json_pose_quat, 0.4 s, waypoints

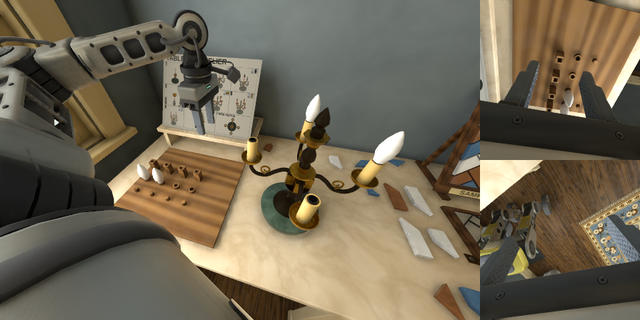R 250 -390 441, 0 0 -100, 0 -100 0, 110. L 371 364 268, 1 0 -100, -95 -31 -1, 51. Base. Head 36 44. Camera 106 49 510, 58 43 -69, 59 -80 0
{"right": {"position": [0.250, -0.390, 0.441], "rotation": [0.001, -1.000, 0.001, 0.000], "gripper": 0.110}, "left": {"position": [0.371, 0.364, 0.268], "rotation": [0.002, -0.810, 0.586, -0.002], "gripper": 0.051}, "base": [0.000, 0.000, 0.000], "head": [0.636, 0.762]}

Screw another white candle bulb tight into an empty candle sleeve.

{"right": {"rotation": [0.000, -1.000, 0.001, -0.001]}, "left": {"position": [0.317, 0.430, 0.218], "rotation": [-0.001, -0.932, 0.362, 0.001]}}
